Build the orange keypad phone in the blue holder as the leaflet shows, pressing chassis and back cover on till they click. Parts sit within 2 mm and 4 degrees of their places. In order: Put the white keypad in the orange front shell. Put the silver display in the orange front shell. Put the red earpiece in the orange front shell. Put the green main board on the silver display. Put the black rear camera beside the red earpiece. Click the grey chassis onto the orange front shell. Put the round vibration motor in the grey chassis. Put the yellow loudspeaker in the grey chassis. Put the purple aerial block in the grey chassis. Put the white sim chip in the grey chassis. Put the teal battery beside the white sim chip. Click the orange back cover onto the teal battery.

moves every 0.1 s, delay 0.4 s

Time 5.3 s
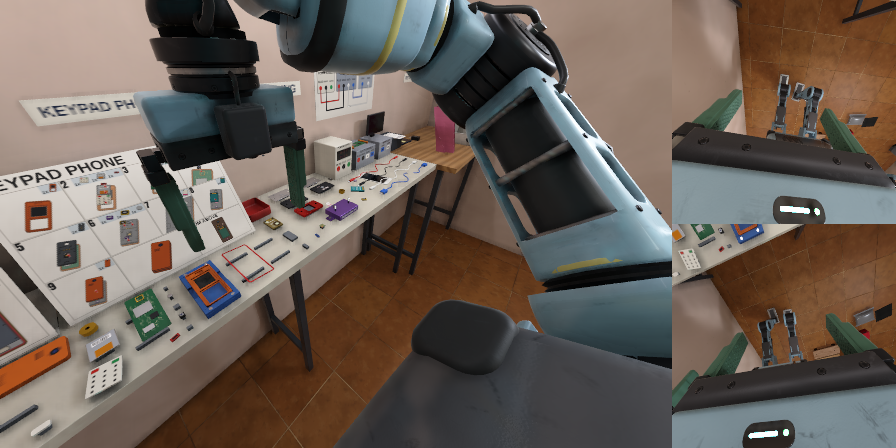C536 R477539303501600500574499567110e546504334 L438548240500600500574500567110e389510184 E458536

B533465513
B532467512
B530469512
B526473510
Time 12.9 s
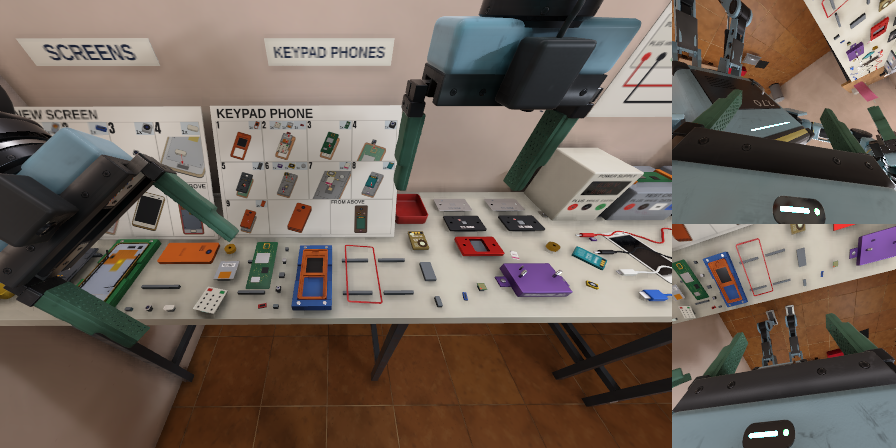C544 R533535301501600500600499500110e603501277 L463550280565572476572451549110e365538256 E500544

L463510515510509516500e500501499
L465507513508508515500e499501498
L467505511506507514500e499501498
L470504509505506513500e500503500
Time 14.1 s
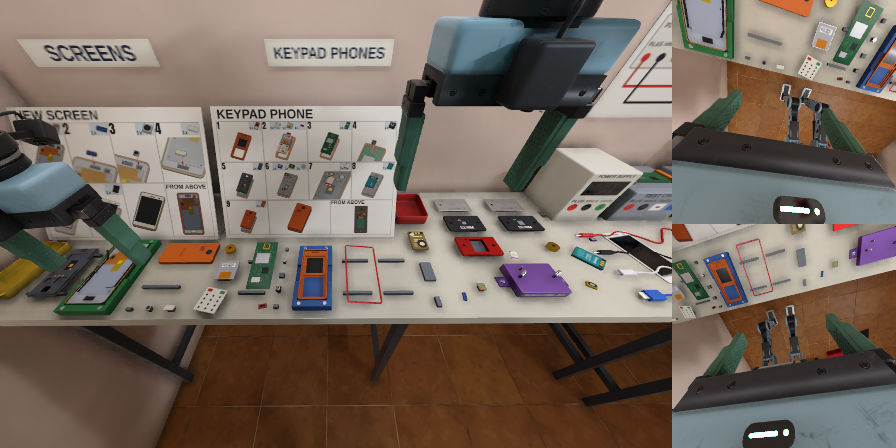C544 R533536301501600500600499500110e603501277 L421562296505600499600495502110e363540253 E500544

L500500500
hold
hold
R504504500500501500460 L503507501500501500460
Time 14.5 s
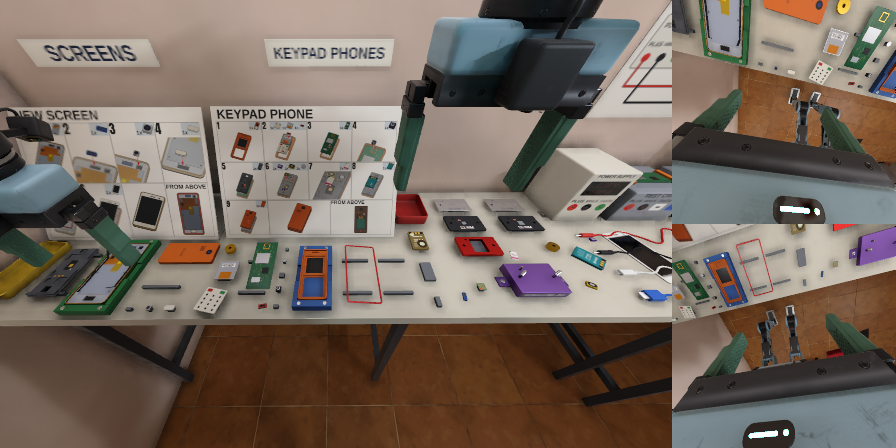C544 R533536301501600500600499500110e603501277 L418562297500600500600500501110e363540252 E500544

R509509501500501500460 L507516502500502500460e501500501
R517516502500502500460 L514528504499503500460
R525522503500504500460e522512492 L520536506500505500463
R534529505500505500460e530518488 L527539508500507500500
R540533505500506500461e533523485 L532535509500508500500
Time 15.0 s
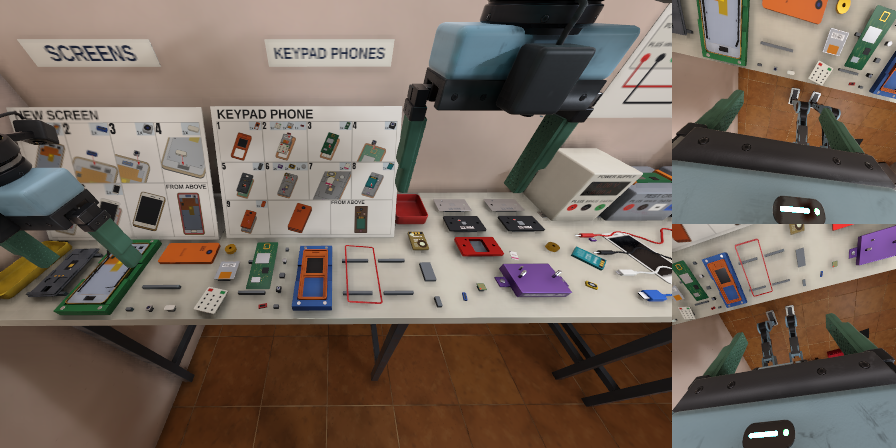C544 R535538301501600500600499499096e605503276 L419566297500600500600500499092e363541252 E500544

R544534505500506500500e534524481 L532526509500508500500
R544531505500506500500 L528516508500508500500
R544527504500507500500 L521512507500506500500
R544526504500507500500 L514515505500504500500
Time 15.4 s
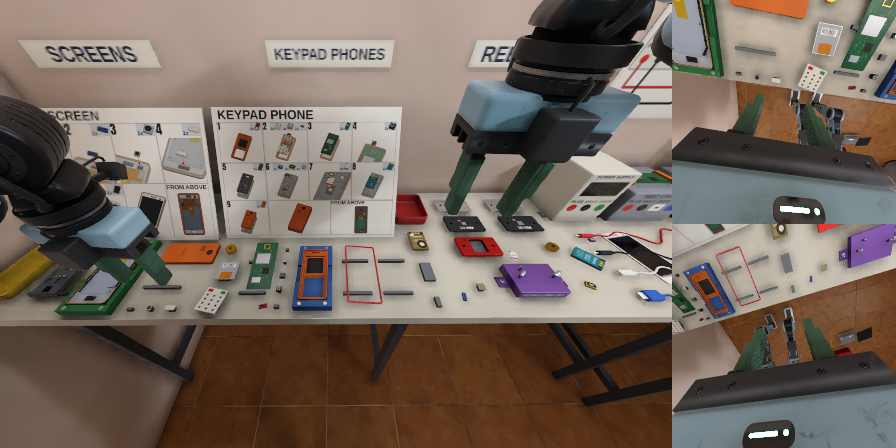C544 R548550303501600500600499492038e617510272 L430581300500600500599500490055e367546260 E500544

R544523505500506500500 L508519502
R544520505500506499500 L503521501
R545518505500507499500e518515475 L501518500
R545516505500507500500e515513476 L500513500
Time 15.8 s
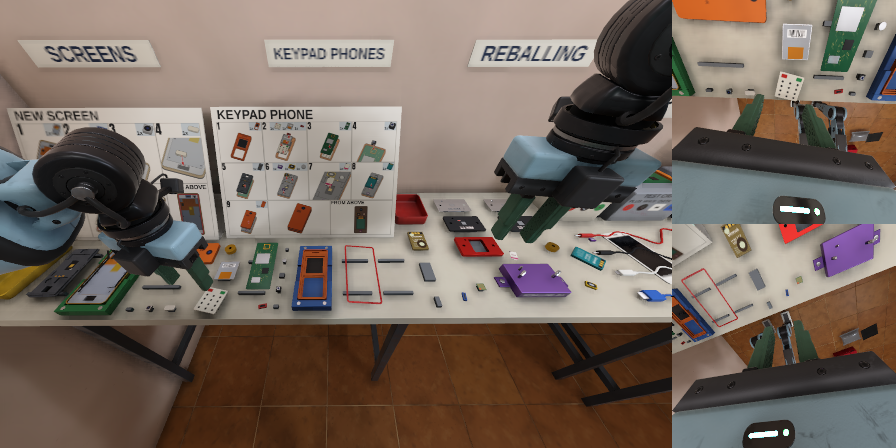C544 R567562305500600500598500482028e630521262 L440588303500600499598500481055e373550268 E500544

R544513505500507500500e514512476 L500507500
R544511504500506500500
R544509504501506500500
R545508505500507499500
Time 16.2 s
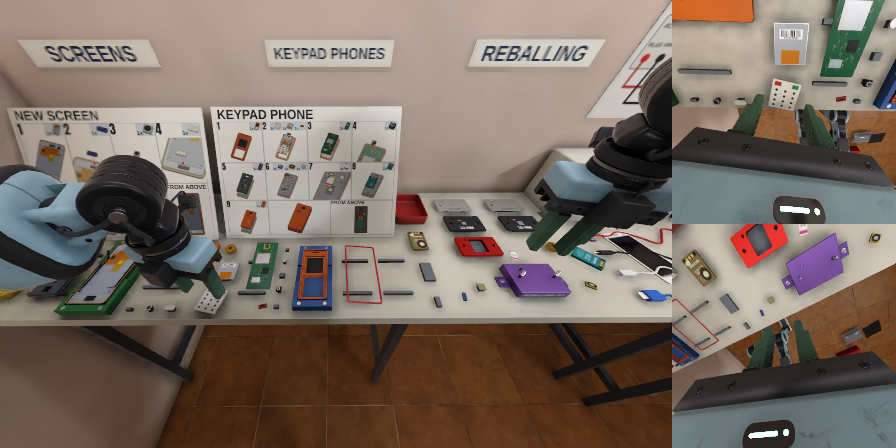C544 R587570307500600499596500473028e638529251 L441596303500600499598500481055e373553267 E500544

R545506505500507499500
R544504505500506500500
R543503504500506500500
R540502504500506499500
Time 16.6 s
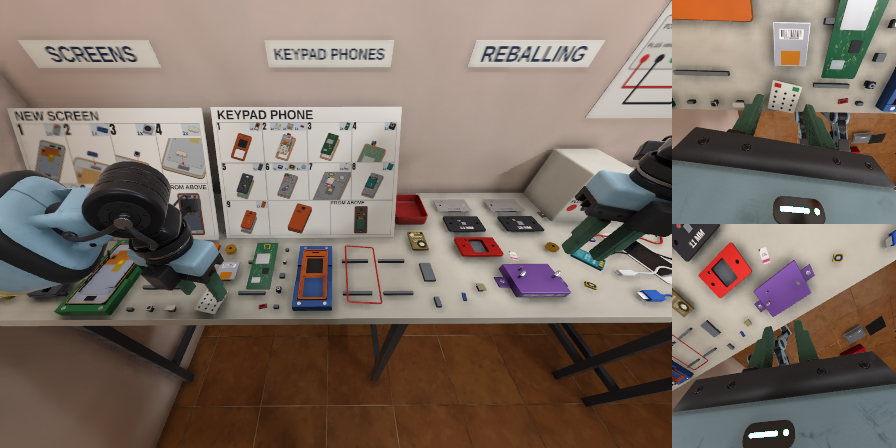C544 R606575310500600499593500464028e643534243 L441597303500600500598500481055e373553267 E500544

R533502503501505499500
R525503503501504500500
R516509502
R509516501500501499500
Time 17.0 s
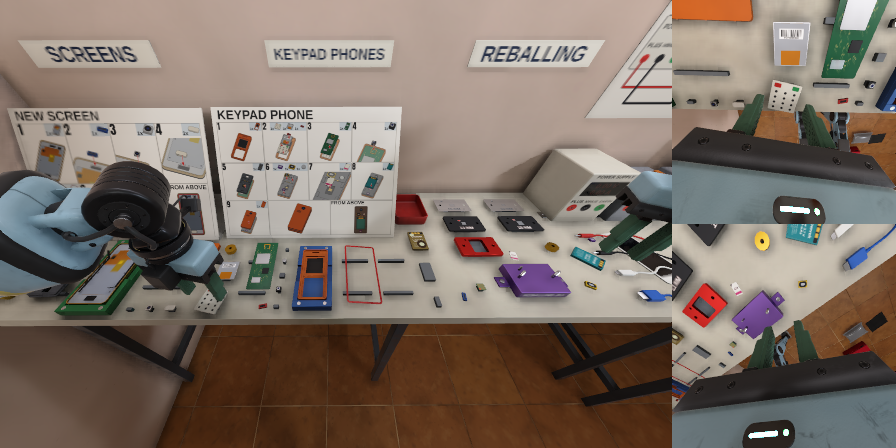C544 R625576312500600499589500455028e644537239 L441597303500600500598500481055e373553267 E500544

R504517501
R501513501
R499507500
hold
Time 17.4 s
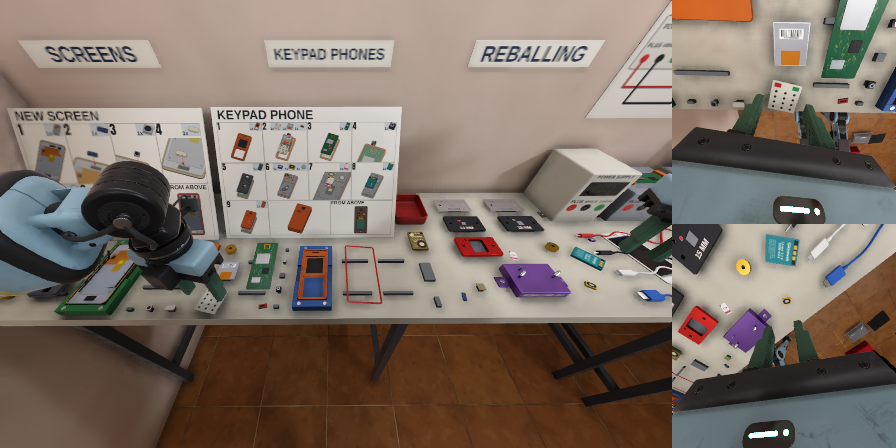C544 R632580312500600500588500452028e645538237 L441597303500600500598500481055e373553267 E500544

hold
hold
L500507500500501500500
L500513499
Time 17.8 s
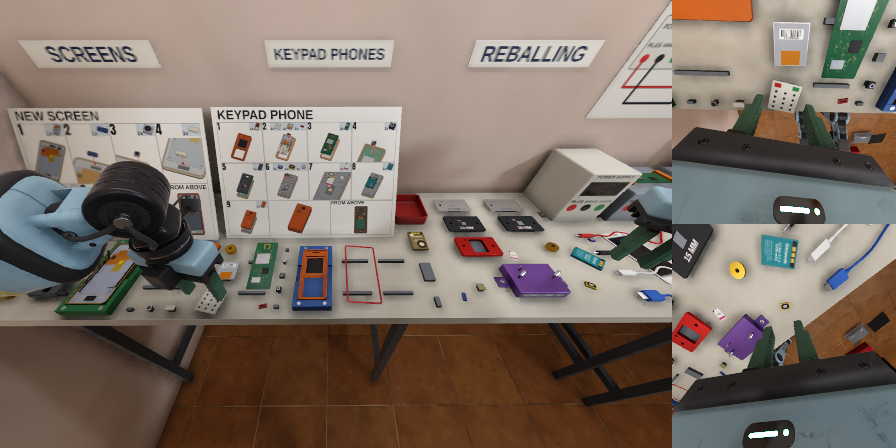C544 R632584313500600500588500452028e645539237 L441597303500600500598500481055e373553267 E500544

L500514499
L500512500500500501500
L500508501
L500504500
hold
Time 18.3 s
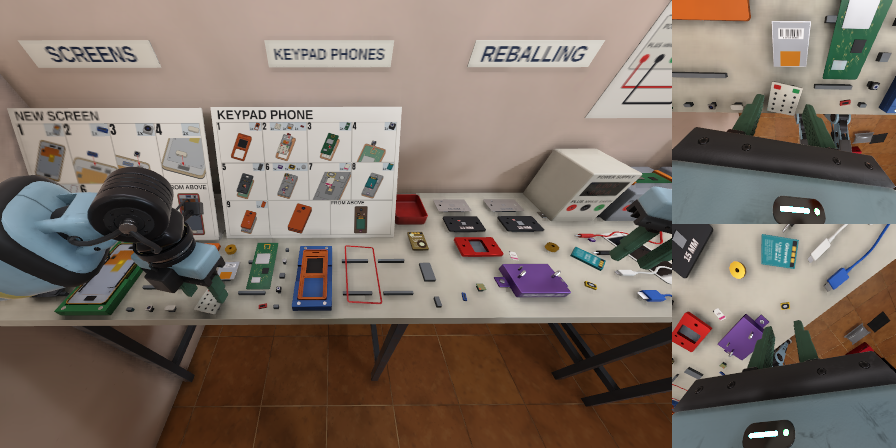C544 R632584313500600500588500452028e645539237 L441600303500600499598500480055e373555267 E500544

hold
L500500500500500500485
hold
hold
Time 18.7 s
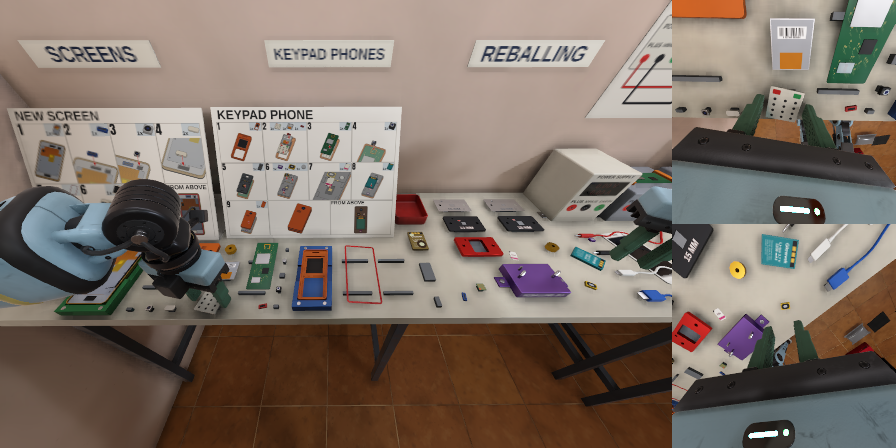C544 R632584313500600500588500452028e645539237 L441603303499600499598501480055e373556267 E500544

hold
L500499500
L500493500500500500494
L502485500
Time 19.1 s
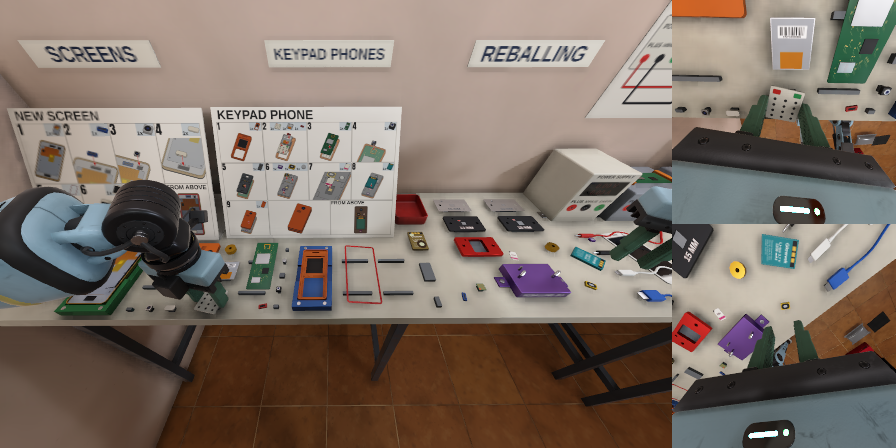C544 R632584313500600500588500452028e645539237 L441603303499600499598501480043e373556267 E500544

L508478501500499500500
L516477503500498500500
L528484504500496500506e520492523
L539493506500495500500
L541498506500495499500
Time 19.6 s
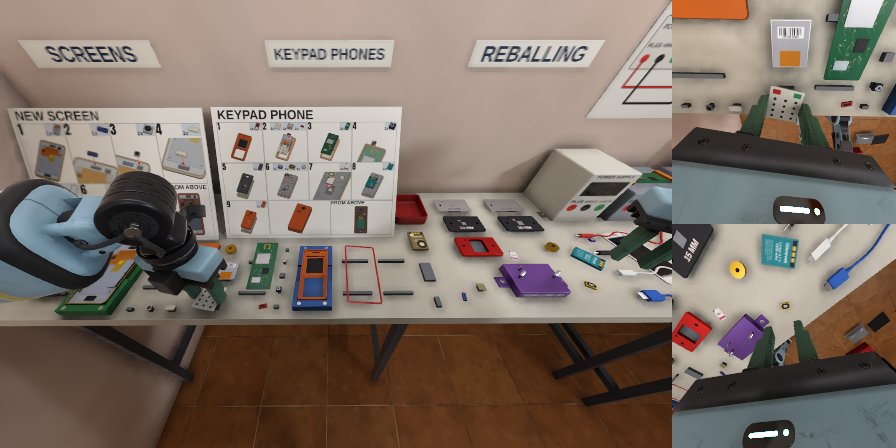C544 R632584313500600500588500452028e645539237 L442597303499600500598501480043e374554269 E500544

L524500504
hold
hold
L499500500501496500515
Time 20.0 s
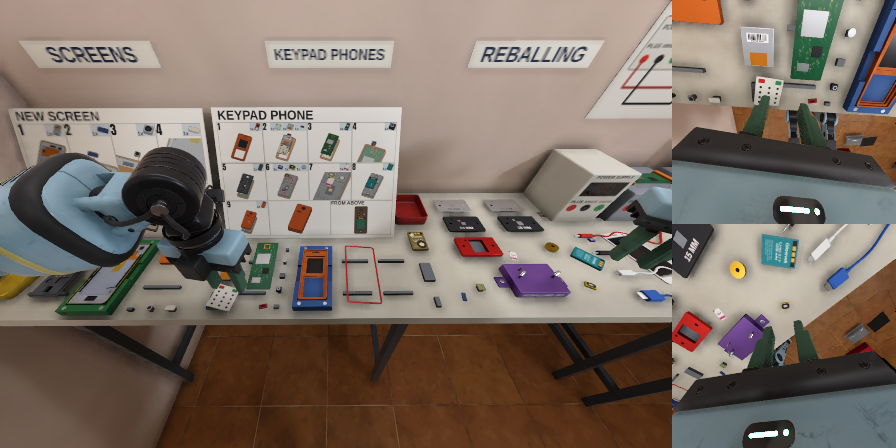C544 R632584313500600500588500452028e645539237 L457593306499600499599501487039e385553280 E500544

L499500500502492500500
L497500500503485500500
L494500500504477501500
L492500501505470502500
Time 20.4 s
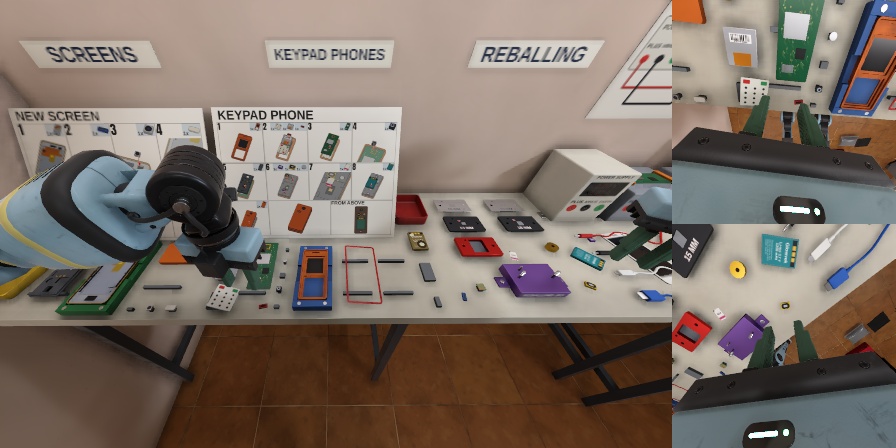C544 R632584313500600500588500452028e645539237 L459593306500600500599500490040e387553281 E500544

L492500501506466503500e495491498
L491500500506465504500e498485500
L490499500506465504500e500483501
L490500499505464505500e503482503
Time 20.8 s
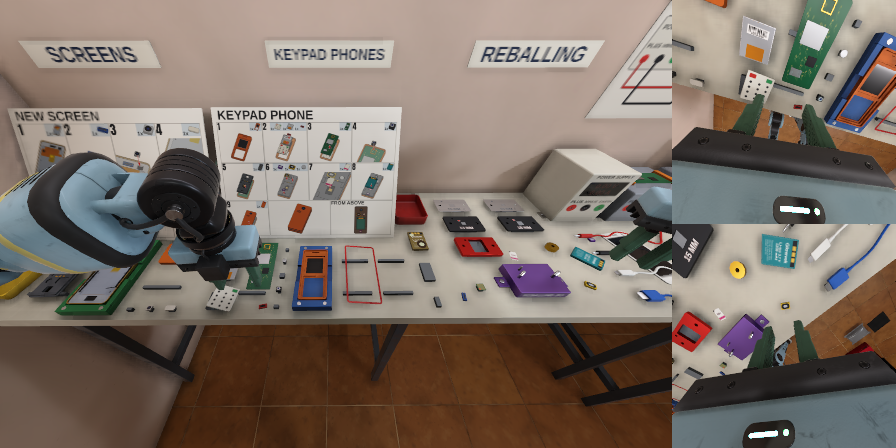C544 R632584313500600500588500452028e645539237 L456593306497600506598501522054e385553280 E500544

L490500499505464506500e504478504
L490499499504465506500e505478504
L490499498503465506500e506480504
L491499497501468506500e507479504
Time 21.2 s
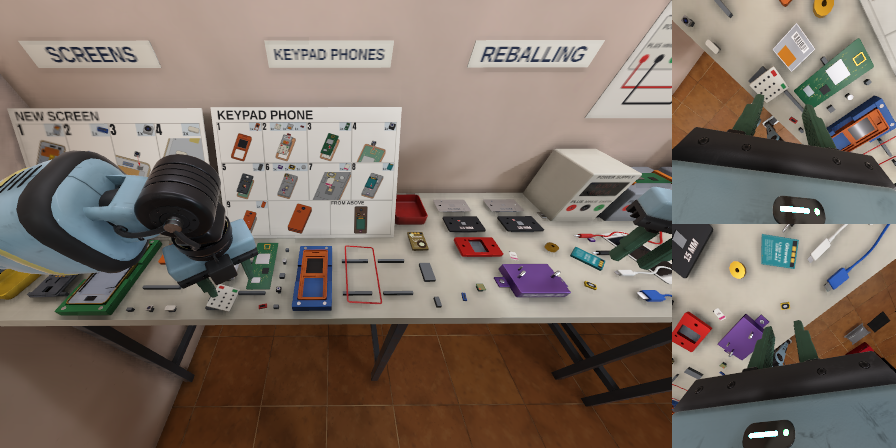C544 R632584313500600500588500452028e645539237 L452593306486599510573503569054e385546280 E500544

L493501498501474505500e508485504
L495508499500482504500e504496503
L497515499500489502500
L499519499
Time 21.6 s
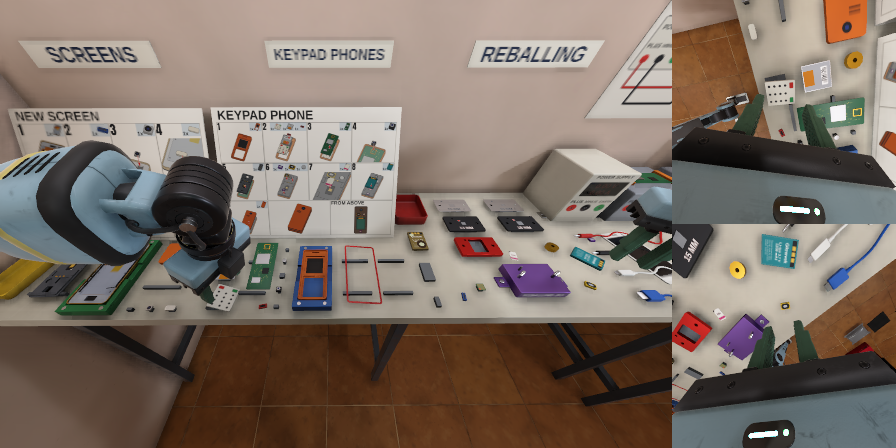C544 R632584313500600500588500452028e645539237 L448593305473596504530504595054e388536282 E500544

L500517500500499500500
L500510500
hold
hold
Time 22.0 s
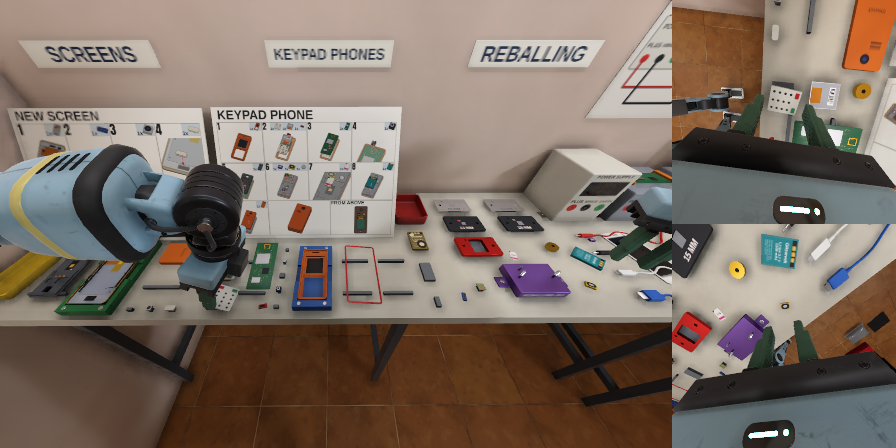C544 R632584313500600500588500452028e645539237 L446598305469595499511504599054e389537283 E500544

hold
L500500500
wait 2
L501505500501501501500
L501509500502501501500
L501508500
L500505500
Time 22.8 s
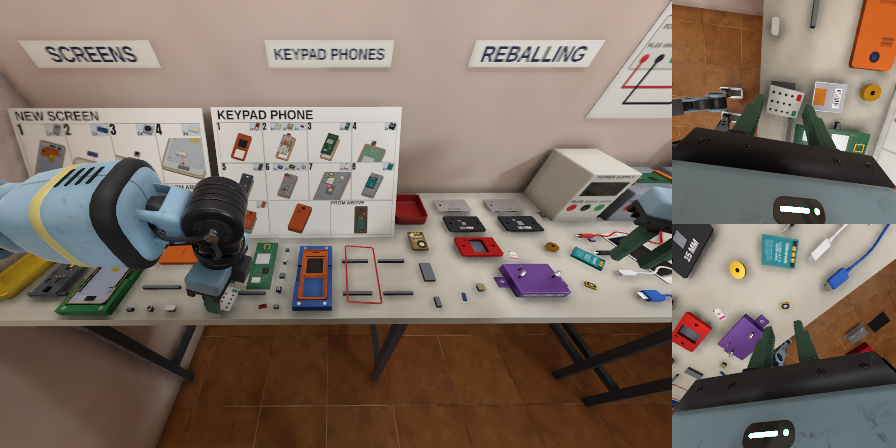C544 R632584313500600500588500452028e645539237 L446601305469595499511505599054e389539283 E500544

hold
L499501500
L500500500500500500489
L500500500
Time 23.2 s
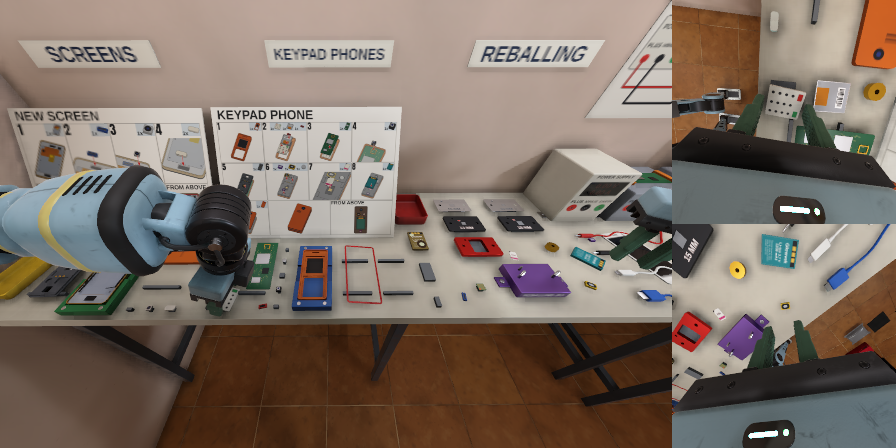C544 R632584313500600500588500452028e645539237 L447603305468595501512503599054e390540284 E500544

hold
hold
L500499500500500500494
L500491500
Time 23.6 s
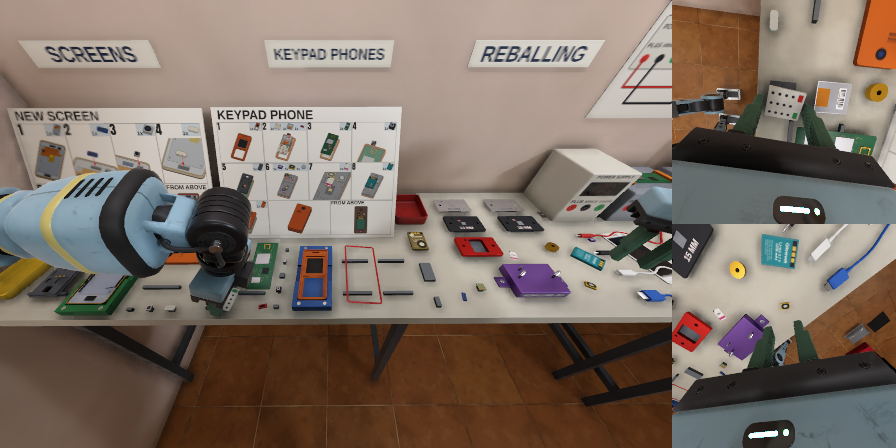C544 R632584313500600500588500452028e645539237 L447604305468595501512503599047e390540284 E500544

L502483500
L509476501500499498500
L519475502500498496500
L533483505500497493500e519491511
L545493506500496491500e525497515
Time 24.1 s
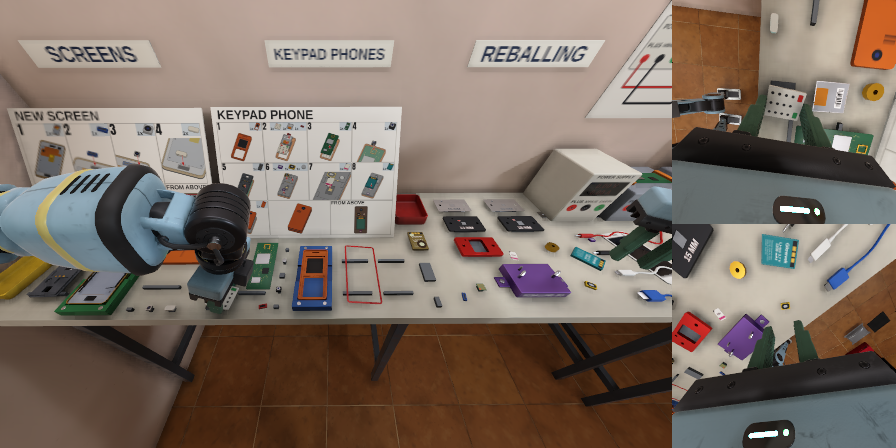C544 R632584313500600500588500452028e645539237 L447600305469595501512503599047e390538284 E500544

L554498507500495489500e530502517
L557501507500495487500e531506516
L554501507501495488500e528505513
L549501507502496489500
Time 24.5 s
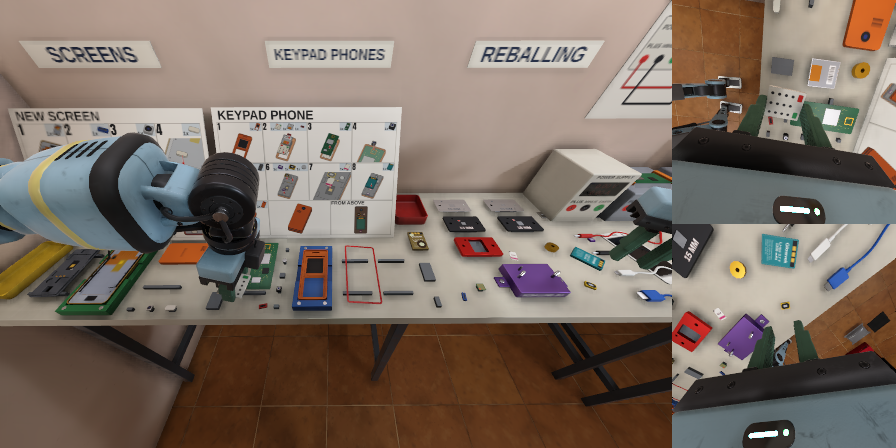C544 R632584313500600500588500452028e645539237 L463593307479598500507502600047e397535288 E500544

L538504506501497491500
L525509503500498494500
L511512502
L503515501
